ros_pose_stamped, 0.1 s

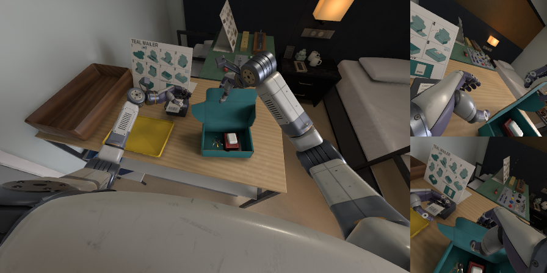R 585 39 1138, -9 33 -94, 99 17 -3, 34, tips 15 22 124, 21 71 126, 4 70 126, -13 72 122, -27 75 109. L 608 204 1068, -1 -91 -41, -100 1 0, 64, tips 15 -8 124, 21 -86 125, 4 -86 125, -13 -86 122, -28 -89 109. Base. Head 11 57. Camera 119 14 1542, 53 11 -84, 20 -98 0
right_pose: {position: {x: 0.5849, y: 0.0386, z: 1.1382}, orientation: {x: -0.638, y: -0.750, z: -0.098, w: 0.142}}
right_gripper: {position: 0.0339}
right_thumb: {thumb_x: 0.0150, thumb_y: 0.0218, thumb_z: 0.1242}
right_index: {index_x: 0.0212, index_y: 0.0712, index_z: 0.1256}
right_middle: {middle_x: 0.0039, middle_y: 0.0703, middle_z: 0.1257}
right_ring: {ring_x: -0.0126, ring_y: 0.0717, ring_z: 0.1218}
right_little: {little_x: -0.0274, little_y: 0.0746, little_z: 0.1093}
left_pose: {position: {x: 0.6078, y: 0.2044, z: 1.0676}, orientation: {x: 0.591, y: -0.594, z: 0.382, w: 0.388}}
left_gripper: {position: 0.0636}
left_thumb: {thumb_x: 0.0150, thumb_y: -0.0076, thumb_z: 0.1241}
left_index: {index_x: 0.0212, index_y: -0.0861, index_z: 0.1255}
left_middle: {middle_x: 0.0042, middle_y: -0.0864, middle_z: 0.1253}
left_ring: {ring_x: -0.0126, ring_y: -0.0863, ring_z: 0.1216}
left_little: {little_x: -0.0277, little_y: -0.0889, little_z: 0.1092}
base: {forward: 0.0000, left: 0.0000, turn_left: 0.000}
head: {pan: 0.199, tilt: 1.001}

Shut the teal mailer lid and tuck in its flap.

right_pose: {position: {x: 0.5841, y: 0.0387, z: 1.1373}, orientation: {x: -0.638, y: -0.750, z: -0.101, w: 0.139}}
right_gripper: {position: 0.0260}
right_thumb: {thumb_x: 0.0150, thumb_y: 0.0251, thumb_z: 0.1242}
right_index: {index_x: 0.0212, index_y: 0.0653, index_z: 0.1256}
right_middle: {middle_x: 0.0038, middle_y: 0.0645, middle_z: 0.1257}
right_ring: {ring_x: -0.0126, ring_y: 0.0669, ring_z: 0.1218}
right_little: {little_x: -0.0274, little_y: 0.0703, little_z: 0.1093}
left_pose: {position: {x: 0.6204, y: 0.1680, z: 1.0705}, orientation: {x: 0.593, y: -0.594, z: 0.383, w: 0.386}}
left_gripper: {position: 0.0642}
left_thumb: {thumb_x: 0.0151, thumb_y: -0.0072, thumb_z: 0.1241}
left_index: {index_x: 0.0212, index_y: -0.0858, index_z: 0.1255}
left_middle: {middle_x: 0.0042, middle_y: -0.0863, middle_z: 0.1253}
left_ring: {ring_x: -0.0126, ring_y: -0.0865, ring_z: 0.1216}
left_little: {little_x: -0.0275, little_y: -0.0883, little_z: 0.1092}
base: {forward: -0.0001, left: 0.0000, turn_left: 0.000}
